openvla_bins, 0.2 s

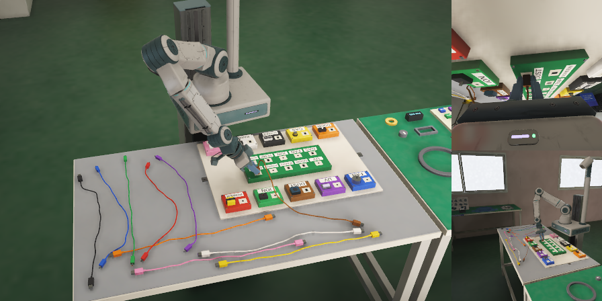R 111 70 1834, 59 53 61, -23 -61 76, 15. Base. Camera 1241, 0 -79 -62

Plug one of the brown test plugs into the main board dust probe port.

128 129 128 128 127 129 0 128 128 128
